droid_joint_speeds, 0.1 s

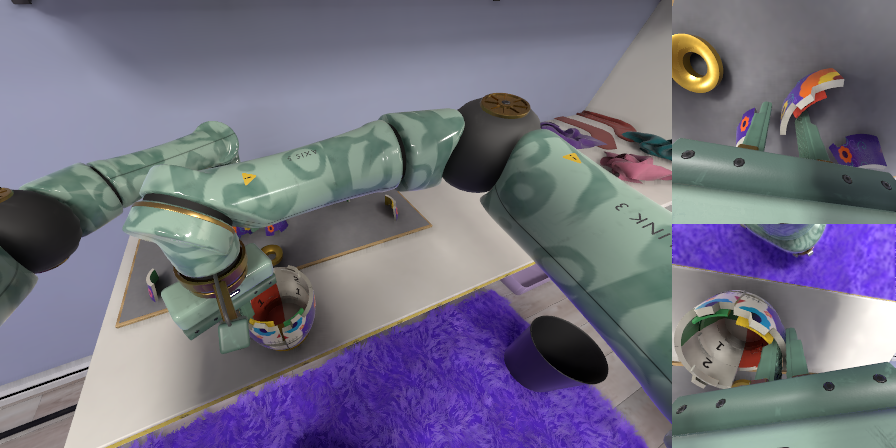R joints 112 -6 -94 99 -109 96 -144, 354 112 111, -4 5 -100, -61 79 6, 7. L joints 99 18 -93 51 126 -102 20, 648 164 40, -5 -6 -100, 71 71 -7, 30. Torso joints 237. Base. Camera 193 -9 459, 71 -8 -70, -11 -99 0

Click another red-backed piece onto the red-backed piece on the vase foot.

[-0.08, 0.00, -0.08, -0.01, -0.05, -0.08, 0.03, 1.00, -0.04, -0.03, 0.01, -0.07, -0.03, 0.03, -0.05, 0.73, 0.000, 0.000, 0.000, 0.00]
